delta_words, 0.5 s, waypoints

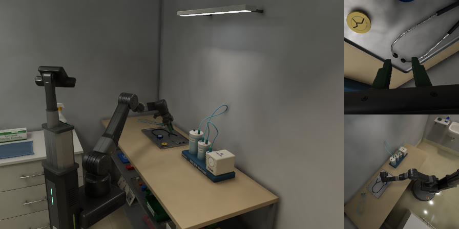R 26 725 1939, 39 92 6, 18 -14 97, 34. Base. Camera 833, 1 29 96, 100 -4 0

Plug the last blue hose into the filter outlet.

R left 35 down 6 away 155 tipnear 8 ccw 15 tipright 23 B500500500
